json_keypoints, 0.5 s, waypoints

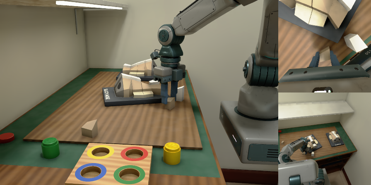R 391 63 42, 0 0 -100, -70 -71 0, 34. Base. Camera 409 924 334, 10 -95 -30, -99 -10 0
{"arm": {"points": [391.2, 63.7, 161.7, 410.3, 82.3, 41.7, 372.3, 43.9, 41.8]}, "base": [0.0, 0.0, 0.000]}

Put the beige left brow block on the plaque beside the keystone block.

{"arm": {"points": [413.3, 8.5, 221.1, 421.2, 13.3, 101.0, 404.4, 2.0, 101.2]}, "base": [0.1, 0.0, 0.000]}
